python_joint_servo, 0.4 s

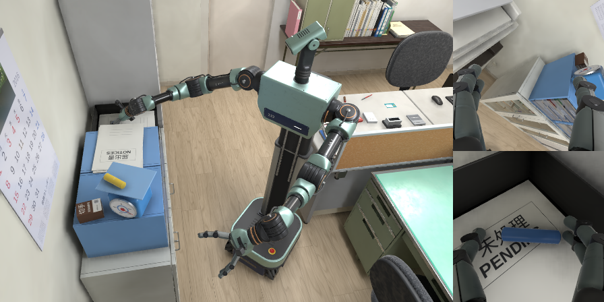R joints 11 62 66 16 -71 156, 430 -829 169, 6 -73 -68, -98 -16 9, 112, tips 0 -71 144, 12 58 147, -12 59 146. L joints 68 0 37 -137 64 -93, 834 96 326, 60 -61 -53, -21 -75 63, 126, tips 0 75 145, 12 -74 147, -12 -74 147. Torso joints 869. Camera 1301 399 1390, -60 -36 -71, -56 83 6
right.servo_j([0.187, 1.082, 1.159, 0.274, -1.243, 2.724])
right.gripper.move(0.112)
right.move_thumb(0.000, -0.071, 0.144)
right.move_index(0.012, 0.058, 0.147)
right.move_middle(-0.012, 0.059, 0.146)
left.servo_j([1.181, 0.004, 0.652, -2.396, 1.116, -1.617])
left.gripper.move(0.126)
left.move_thumb(0.000, 0.075, 0.145)
left.move_index(0.012, -0.074, 0.147)
left.move_middle(-0.012, -0.074, 0.147)
torso.move(0.869)

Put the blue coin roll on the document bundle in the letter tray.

right.servo_j([0.191, 1.187, 1.254, 0.372, -1.350, 2.715])
right.gripper.move(0.100)
right.move_thumb(0.000, -0.059, 0.146)
right.move_middle(-0.012, 0.058, 0.147)
